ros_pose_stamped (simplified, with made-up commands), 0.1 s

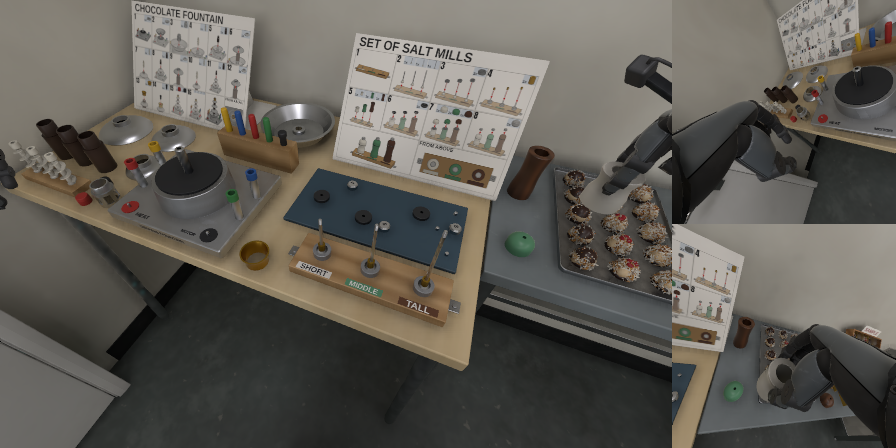R 480 -409 1098, 12 8 -99, 67 -74 2, 41, tips 17 16 124, 26 74 125, 6 74 124, -14 43 56. L 441 451 1105, 1 2 -100, -88 -47 -2, 10, tips 16 -28 123, 25 -65 125, 6 -43 74, -13 -40 67. Base. Head 0 49. Camera 128 0 1392, 66 0 -75, 0 -100 0
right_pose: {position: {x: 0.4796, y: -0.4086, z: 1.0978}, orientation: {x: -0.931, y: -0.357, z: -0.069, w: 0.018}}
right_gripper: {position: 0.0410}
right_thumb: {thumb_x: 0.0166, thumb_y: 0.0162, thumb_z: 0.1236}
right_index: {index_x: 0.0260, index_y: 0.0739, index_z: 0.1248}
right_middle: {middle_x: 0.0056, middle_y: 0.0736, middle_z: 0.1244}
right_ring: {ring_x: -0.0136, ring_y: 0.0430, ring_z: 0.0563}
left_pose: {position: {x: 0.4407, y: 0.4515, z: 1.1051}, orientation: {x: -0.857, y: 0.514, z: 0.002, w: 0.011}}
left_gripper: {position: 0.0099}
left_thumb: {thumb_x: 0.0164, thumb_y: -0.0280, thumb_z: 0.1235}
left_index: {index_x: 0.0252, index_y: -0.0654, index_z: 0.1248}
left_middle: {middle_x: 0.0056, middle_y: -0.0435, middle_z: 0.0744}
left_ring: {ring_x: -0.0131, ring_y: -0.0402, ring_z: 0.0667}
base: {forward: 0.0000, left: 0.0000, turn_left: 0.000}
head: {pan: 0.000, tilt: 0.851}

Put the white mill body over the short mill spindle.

right_pose: {position: {x: 0.4821, y: -0.3559, z: 1.0979}, orientation: {x: -0.926, y: -0.371, z: -0.067, w: 0.020}}
right_gripper: {position: 0.0264}
right_thumb: {thumb_x: 0.0179, thumb_y: 0.0323, thumb_z: 0.1213}
right_index: {index_x: 0.0251, index_y: 0.0658, index_z: 0.1235}
right_middle: {middle_x: 0.0056, middle_y: 0.0653, middle_z: 0.1223}
right_ring: {ring_x: -0.0134, ring_y: 0.0431, ring_z: 0.0563}
left_pose: {position: {x: 0.4410, y: 0.4516, z: 1.1049}, orientation: {x: -0.857, y: 0.514, z: 0.002, w: 0.011}}
left_gripper: {position: 0.0103}
left_thumb: {thumb_x: 0.0165, thumb_y: -0.0281, thumb_z: 0.1235}
left_index: {index_x: 0.0247, index_y: -0.0655, index_z: 0.1248}
left_middle: {middle_x: 0.0056, middle_y: -0.0436, middle_z: 0.0740}
left_ring: {ring_x: -0.0132, ring_y: -0.0402, ring_z: 0.0668}
